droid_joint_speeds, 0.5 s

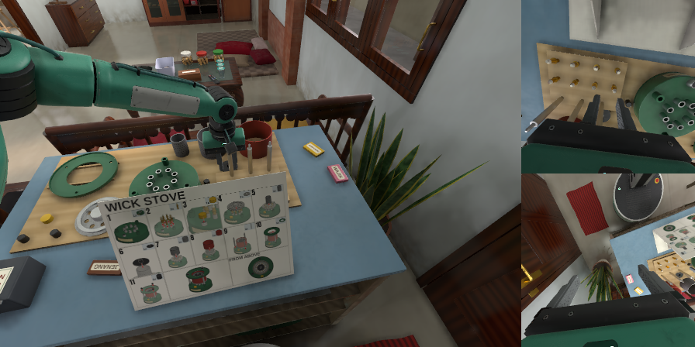R joints 164 71 -126 110 -57 115 -140, 390 -427 543, 0 0 -100, 0 100 0, 110. L joints 106 19 -125 85 109 -62 66, 645 98 165, 0 0 -100, -16 99 0, 30. Torso joints 687. Base. Head 0 47. Camera 135 -2 678, 68 0 -73, 0 -100 0

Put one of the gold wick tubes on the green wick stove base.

[0.00, 0.00, 0.00, 0.00, 0.00, 0.00, 0.00, 0.00, -0.23, 0.06, 0.04, -0.09, -0.19, 0.04, 0.01, 0.72, -0.002, 0.000, 0.000, 0.000, 0.00, 0.00]
